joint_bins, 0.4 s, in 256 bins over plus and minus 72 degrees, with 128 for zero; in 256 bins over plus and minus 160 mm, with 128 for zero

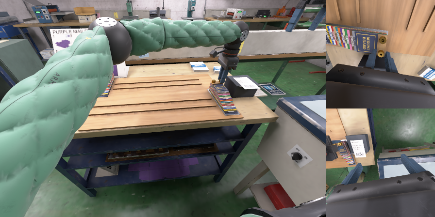R joints 0 113 14 92 114 -102 7, 598 -719 308, 0 0 -100, 0 -100 0, 110. L joints 105 -19 -95 65 107 -87 159, 660 -468 80, 0 0 -100, 97 -24 0, 25. Torso joints 472. Camera 142 -30 400, 74 -18 -65, -24 -97 -1

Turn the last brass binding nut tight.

128 128 128 128 128 128 128 255 128 128 128 128 128 128 128 33 128
